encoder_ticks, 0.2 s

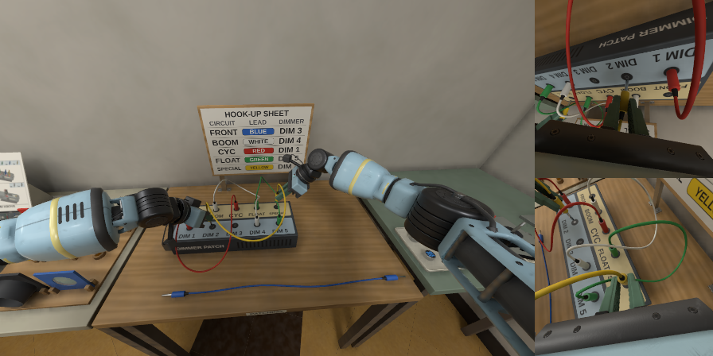R joints 96 23 -83 54 111 -60 -57, 658 -93 140, 14 61 -78, 98 -21 1, 15. L joints 100 46 -96 105 56 -47 41, 576 162 139, 53 -32 -78, 51 86 0, 15. Torso joints 467. Base. Camera 161 -7 600, 80 -7 -60, -8 -100 0
3139,2305,1099,2659,3312,1370,1396,15,3184,2577,950,3245,2687,1509,2511,15,467,0,0,2048

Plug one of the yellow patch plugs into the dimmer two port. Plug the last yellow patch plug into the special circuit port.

3129,2301,1101,2651,3310,1375,1388,0,3173,2574,949,3240,2676,1516,2514,0,467,0,0,2048
